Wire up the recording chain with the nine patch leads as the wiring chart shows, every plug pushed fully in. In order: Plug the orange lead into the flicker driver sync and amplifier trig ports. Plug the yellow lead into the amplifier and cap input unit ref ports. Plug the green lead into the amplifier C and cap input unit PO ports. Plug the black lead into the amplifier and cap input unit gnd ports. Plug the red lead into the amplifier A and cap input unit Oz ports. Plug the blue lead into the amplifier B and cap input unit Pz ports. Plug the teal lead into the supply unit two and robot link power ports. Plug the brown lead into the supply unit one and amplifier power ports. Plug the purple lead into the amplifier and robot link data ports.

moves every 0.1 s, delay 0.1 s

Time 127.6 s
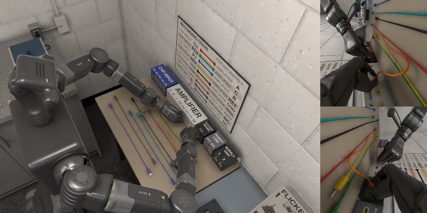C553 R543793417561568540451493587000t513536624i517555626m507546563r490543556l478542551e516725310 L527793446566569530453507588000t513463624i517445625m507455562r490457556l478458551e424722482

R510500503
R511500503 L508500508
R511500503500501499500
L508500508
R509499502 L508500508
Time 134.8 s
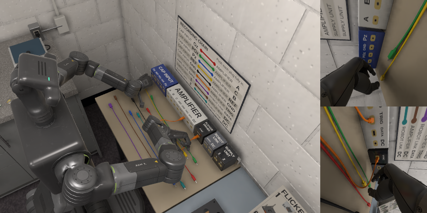C553 R530795400538571440587493548010t515529624i515564626m506544574r490540566l479539559e510728348 L475796510473571565411507455010t515471625i515436625m506456574r490460566l479461560e396733488

R499500499
L499498499
hold
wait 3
R501499498
hold
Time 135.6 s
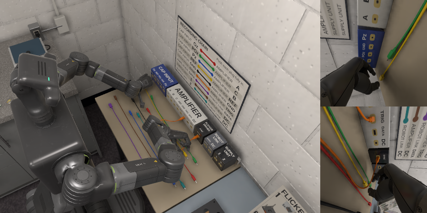C553 R530796400537570440588493546010t515529624i515564626m506544574r490540566l479539559e509729349 L475796511472571565412507454010t515471625i515436625m506456574r490460566l479461560e396733487

hold
hold
R501507498500502500500 L500506498500501500500
R502515498500505500500 L499513498500503501500
R501516498 L499515498500503501500
R500511499t500501501i500496500 L500509499501502500500t500496500i500502501
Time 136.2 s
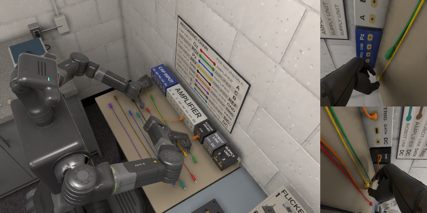C553 R531799400535570438590493543010t514529624i515564626m506544574r490540566l479539559e508731349 L475799510472571565411507455010t515471625i515436625m506456574r490460566l479461560e396734487

R500505499t500503501i500494500 L500505498t500494500i500504501
R499503499t501504501i501494500 Lt500494500i500505500
Rt502506500i501493500 Lt502494500i501507500
Rt503507500i501494500 Lt502494500i501507500
Rt503508499i501492499 L500500500t502494500i501507500
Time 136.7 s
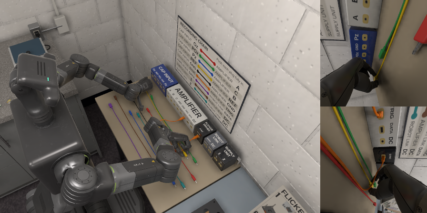C553 R531802400534570438590493542004t512532625i516559626m506544574r490540566l479539559e506733350 L475802510473570566410507457002t513466625i516441626m506456574r490460566l479461560e396736486

Rt503504499i501495499 Lt503495498i501506498
Rt503511497i502488496m500500499r500500499l500500499 Lt503488496i502511496m500500498r500500498l500500498
R499499497500499501500t504518494i503481493m500500497r500500497l500500497 L498498499t504482493i503517492m500500497r500500497l501500497
R495487495500496501500t504521493i504478491e509490492 L494486496500503500500t503481493i503518492m500500497
R489473492500492500500m500500497r500500497l501500497e515482487 L487472492500508500500t503484495i503516494m500500497r500500497l501499497
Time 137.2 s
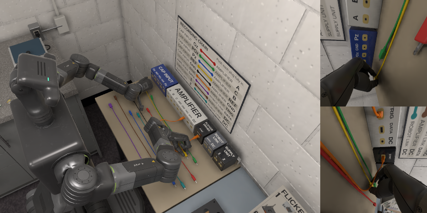C553 R531802400535570438590493542000t513535625i516556626m506544573r490540565l479539558e506732350 L475802510474570566410507457000t513464624i516444626m506456573r490460565l479461558e396735486

R482464488501486500500t503515495i503484494m500500497r500500497e519477479 L478463488500513500500t503490497i502510497m500500497r500500497
R475465485500482500500t503513496i502486495m500500497l501501498e518478476 L471465484500516500500t503491497m500500497r500500497l500500498
R472468485500480500500t503515495i502484494m500500497r500500497l500500498e515479478 L469467483500518500500t502489497i501512496m500500497r500500497l500500498
R472471489500480500500t503517494i503482493m500500497l500500498e511481484 L471470484500519500500t502487496i502514495m500500497l500500498
R474473497500480500500t503519494i503481493m500500497r500501497l500500498e508481491 L474473487499519500500t502485495i503515494m500500497r500499497l500499498
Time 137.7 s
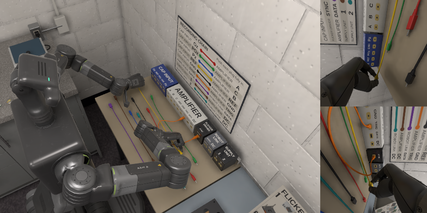C553 R522787395549571449577493563000t513535625i516555626m506544568r490540561l479540554e515723340 L465787504489570570403507478000t514464624i516443626m506456568r491460560l479460554e379724492

R475476506499480500500t503520493i503479492m500500497l500501498e505483499 L478477488499518500500t502483494i503517493m500500497l500499498
R476481515499480500500t504520493m500500497r500501498e503484506 L484480491500518500500t502482493i502518492m500500497
R479485522500480500500t504515495i503484494m500501498r500501498l500501499e501486510 L490485494500519500500m500499498r499499499l500499499
R484491528500480501500t504510497i499489496l500501499e500488511 L497491498500519500500
R489496533500480501500r499501499e499490511 L502496501500519500500t504484495i503516494m500499499r499499499
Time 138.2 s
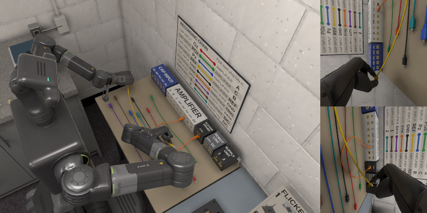C553 R510776400564570469550493586000t512536625i519555627m506544563r490541557l479541552e517714340 L456776499512570570401507510000t513464624i516444626m506455564r490459557l479459552e359709492

R494499538500480500500r499501500e498491512 L509499504500518500500t504482494i503517493r500499499
R498499542500479500500t504514496i502487495e498489512 L514499507500518500500t504484495i503516494
R502499545501479500500t503516495i502486495r500501500e498489511 L519499510499519500500t504482494i503517493r500499499
R505499546501479501500t503517495i502484494e498491509 L522499512499519500500
R506500541501481501500t503519494i503482493r500501499e498503503 L522499512500517500500
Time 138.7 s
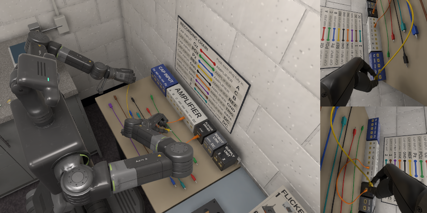C553 R507775421571570493517493598001t514534625i516555626m506545563r490542556l478542551e516709346 L461776502534570563409506541000t513464624i516444626m506454563r490458556l478458551e356706491

R507500537501483500500t504520493i504480492e499506500 L521500511500515500500
R508502532501485500500t504521493i504479492 L520502509500514500500t503483494
R508506530501485500500 L519505510500513499500t503487496i502513495
R508510529500486501500 L518509511500512500500t503490497i502510497
R508515529500485501500 L517513511500513500500t502491497i501508497
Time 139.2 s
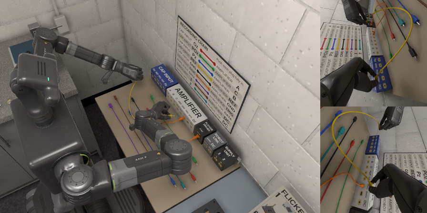C553 R510776439570570511491493599000t514535625i516555626m506545563r490543556l478542551e515709348 L472777507548571552422507562000t513464624i516444626m506454563r490457556l478458551e366702495

R508521531501482501500 L519518512500516500500
R508526527501481500500 L517525511500517500500t502491498m500501501
R507528519501481500500 L513527508501517500500r500500501e538517500
R505525510501484500500 L507525503501514500500e527521498
R502518504501489500500 L503517500500509500500e518517498
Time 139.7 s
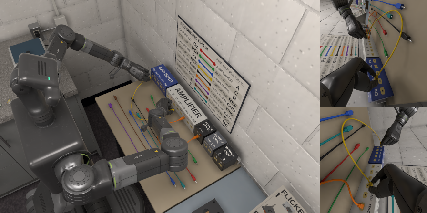C553 R513786455564571531463494593000t514535625i516555627m506545563r490543556l478542551e512715353 L481786513560570538440507580000t513464624i516443626m506455563r490457556l478458551e386702497

R500508501500495501500t503519493i503481492 L501507499500504500500e511508499
R500502499500498501500t503513496i503486495m500500499 Le506503500
Rt503511497i502489496
Rm500499500
Rt502511497m500500501 L500499499
